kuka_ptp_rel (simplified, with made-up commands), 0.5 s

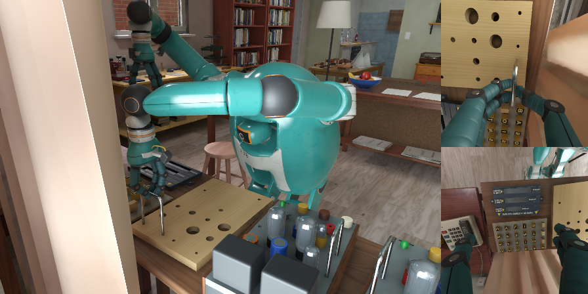R joints 20 128 37 111 133 -98 -46, 363 -299 320, 0 0 -100, 0 100 0, 126, tips 0 -75 146, 12 74 147, -12 74 147. L joints 127 31 -89 62 -70 87 60, 576 -12 130, -6 0 -100, 100 7 -6, 1, tips 0 8 145, 12 -10 147, -12 -10 146. Torso joints 386. Base. Camera 983 576 520, -70 -61 -36, -66 75 1

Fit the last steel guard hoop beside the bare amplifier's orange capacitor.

R: PTP_REL {A1 0.01, A2 -0.05, A3 -0.01, A4 -0.01, A5 -0.03, A6 -0.02, A7 -0.02}
L: PTP_REL {A1 2.09, A2 12.87, A3 3.60, A4 15.70, A5 0.08, A6 4.62, A7 -17.41}
L: GRIP(0.0)
